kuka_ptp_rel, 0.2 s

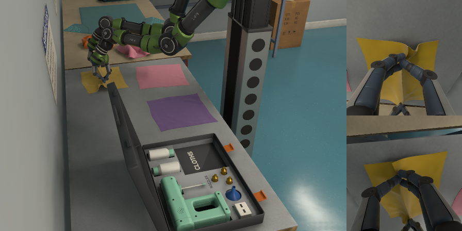R joints 17 12 89 14 -64 157, 585 -349 50, -2 0 -100, -100 -7 2, 0, tips 0 -14 143, 12 -5 144, -12 -4 144. L joints -42 32 58 -30 -64 -127, 574 -163 51, -2 0 -100, 100 6 -2, 0, tips 0 -2 142, 12 -6 148, -12 -10 143. Torso joints 668. Base. Camera 563 1454 884, -18 -81 -56, -98 22 0

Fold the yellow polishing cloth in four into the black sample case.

R: PTP_REL {A1 0.03, A2 0.20, A3 1.76, A4 -0.19, A5 -1.91, A6 0.49}
L: PTP_REL {A1 0.01, A2 -0.11, A3 2.22, A4 0.47, A5 -1.83, A6 -1.16}
